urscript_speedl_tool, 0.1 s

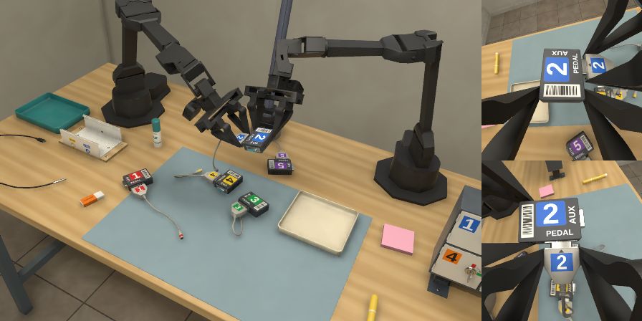R 27 622 864, 60 76 -26, -52 13 -84, 39. L 86 606 877, -16 82 -55, -79 23 57, 49. Camera 828, 3 62 78, 100 -4 0

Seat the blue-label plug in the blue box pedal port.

speedl(in_tool([-0.005, 0.000, 0.000, 0.00, 0.00, 0.00]), a=5) # right
rq_move(47) # right
speedl(in_tool([0.003, -0.010, 0.004, 0.03, -0.01, -0.11]), a=5) # left
rq_move(104) # left
